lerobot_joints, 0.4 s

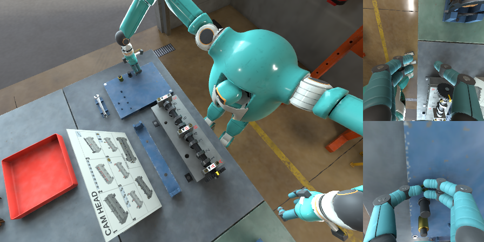R joints 58 118 -83 104 115 -54 -89, 279 -578 6, 1 6 -100, 16 98 7, 2, tips 0 -11 128, 12 8 131, -12 8 131. L joints 133 99 -107 109 -67 94 17, 385 391 227, -1 1 -100, 97 -26 -1, 42, tips 0 31 145, 12 -29 146, -12 -29 147. Torso joints 471. Base. Camera 597 123 822, -29 -29 -91, -68 73 -1
{"right_j1.pos": 58.0, "right_j2.pos": 117.9, "right_j3.pos": -82.8, "right_j4.pos": 103.6, "right_j5.pos": 114.7, "right_j6.pos": -53.7, "right_j7.pos": -88.9, "right_grip.pos": 2, "right_thumb_x.pos": 0.0, "right_thumb_y.pos": -11.2, "right_thumb_z.pos": 128.4, "right_index_x.pos": 11.5, "right_index_y.pos": 8.2, "right_index_z.pos": 131.0, "right_middle_x.pos": -11.5, "right_middle_y.pos": 7.7, "right_middle_z.pos": 130.6, "left_j1.pos": 132.7, "left_j2.pos": 99.5, "left_j3.pos": -107.4, "left_j4.pos": 108.8, "left_j5.pos": -67.2, "left_j6.pos": 94.1, "left_j7.pos": 17.1, "left_grip.pos": 34, "left_thumb_x.pos": 0.0, "left_thumb_y.pos": 30.6, "left_thumb_z.pos": 145.2, "left_index_x.pos": 11.5, "left_index_y.pos": -29.0, "left_index_z.pos": 146.4, "left_middle_x.pos": -11.5, "left_middle_y.pos": -28.6, "left_middle_z.pos": 146.6, "t1.pos": 470.8, "forward.pos": 0.0, "left.pos": 0.0, "turn_left.pos": 0.0}

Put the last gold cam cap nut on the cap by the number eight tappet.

{"right_j1.pos": 59.6, "right_j2.pos": 122.9, "right_j3.pos": -75.4, "right_j4.pos": 114.3, "right_j5.pos": 112.1, "right_j6.pos": -58.2, "right_j7.pos": -63.8, "right_grip.pos": 0, "right_thumb_x.pos": 0.0, "right_thumb_y.pos": -5.2, "right_thumb_z.pos": 125.4, "right_index_x.pos": 11.5, "right_index_y.pos": 2.2, "right_index_z.pos": 127.0, "right_middle_x.pos": -11.5, "right_middle_y.pos": 2.7, "right_middle_z.pos": 127.6, "left_j1.pos": 132.7, "left_j2.pos": 99.5, "left_j3.pos": -107.4, "left_j4.pos": 108.8, "left_j5.pos": -67.2, "left_j6.pos": 94.1, "left_j7.pos": 17.0, "left_grip.pos": 34, "left_thumb_x.pos": 0.0, "left_thumb_y.pos": 29.9, "left_thumb_z.pos": 145.7, "left_index_x.pos": 11.5, "left_index_y.pos": -29.1, "left_index_z.pos": 146.4, "left_middle_x.pos": -11.5, "left_middle_y.pos": -28.5, "left_middle_z.pos": 146.5, "t1.pos": 470.9, "forward.pos": 0.0, "left.pos": 0.0, "turn_left.pos": 0.0}
